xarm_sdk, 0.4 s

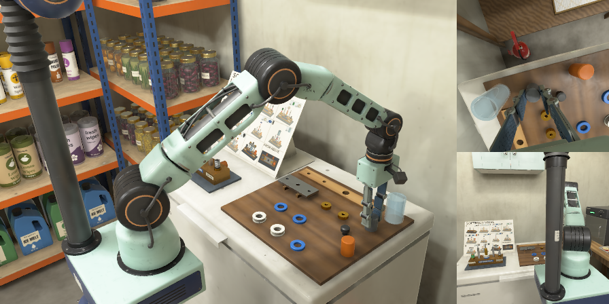R 607 -152 59, 0 1 -100, -100 0 0, 33. Base. Camera -235 -722 784, 50 73 -46, 81 -59 -7
arm.set_servo_cartesian([606.9, -151.7, 59.2, 179.9, 0.3, -89.9])
arm.set_gripper_position(201)
base.move(0.0, 0.0, 0.0)

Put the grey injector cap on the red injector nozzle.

arm.set_servo_cartesian([596.1, -104.9, 115.8, 179.6, -0.1, -85.4])
arm.set_gripper_position(5)
base.move(-0.1, 0.2, 0.0)
